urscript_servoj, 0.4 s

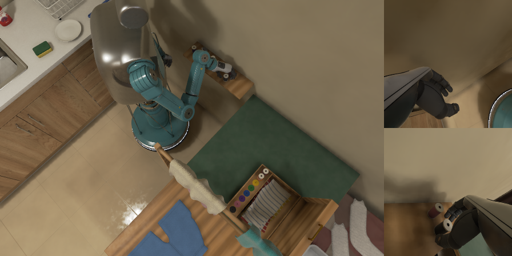R joints 28 16 -42 120 -14 -105 58, 466 -144 933, 13 -6 -99, 92 -37 14, 43, tips 15 18 124, 21 76 125, 4 76 125. L joints 2 34 -66 65 -11 -39 118, 163 293 513, -26 -21 -94, -72 -60 34, 30, tips 15 -24 124, 21 -69 125, 4 -69 125. Torso joints 346. Base. Camera 161 -876 2226, 4 35 -94, 97 -25 -6
servoj([0.4896, 0.2738, -0.7328, 2.0933, -0.2477, -1.8349, 1.0104]) # right
rq_move(141) # right
set_thumb([0.015, 0.018, 0.124]) # right
set_index([0.021, 0.076, 0.125]) # right
set_middle([0.004, 0.076, 0.125]) # right
servoj([0.0317, 0.5872, -1.1589, 1.1315, -0.1919, -0.6792, 2.0652]) # left
rq_move(176) # left
set_thumb([0.015, -0.024, 0.124]) # left
set_index([0.021, -0.069, 0.125]) # left
set_middle([0.004, -0.069, 0.125]) # left
set_torso([0.346])
set_base([0.000, 0.000, 0.0000])

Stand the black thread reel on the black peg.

servoj([0.4824, 0.2758, -0.7351, 2.0865, -0.2511, -1.8222, 1.0157]) # right
rq_move(157) # right
set_thumb([0.015, 0.023, 0.124]) # right
set_index([0.021, 0.072, 0.125]) # right
set_middle([0.004, 0.071, 0.125]) # right
rq_move(175) # left
